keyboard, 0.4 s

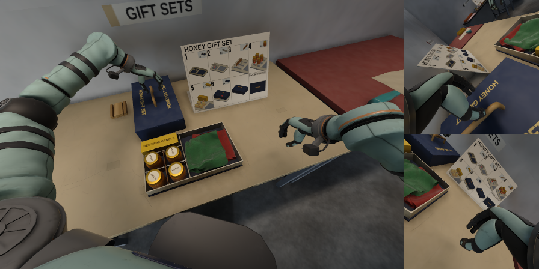R 254 372 237, -1 100 0, -17 0 99, 22, tips 13 22 104, 18 57 105, 3 56 105. L -228 360 505, 2 100 -1, -94 2 -33, 40, tips 13 -13 105, 18 -66 105, 3 -66 105. Base. Camera 511, -3 82 58, 100 4 0

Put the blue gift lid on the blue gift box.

R> d20 r2 s4 e6 x1 L> a19 w29
